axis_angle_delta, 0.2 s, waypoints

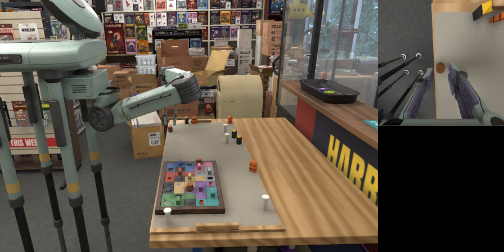R 470 285 69, 0 0 -100, 100 -1 0, 34. Base. Camera 564 -1132 550, 0 94 -34, 100 -1 -2

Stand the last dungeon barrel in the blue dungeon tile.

position: 0.0 0.0 -0.9; rotation: -0.10 0.42 -0.90 0.3
base: 0.0 0.0 0.0
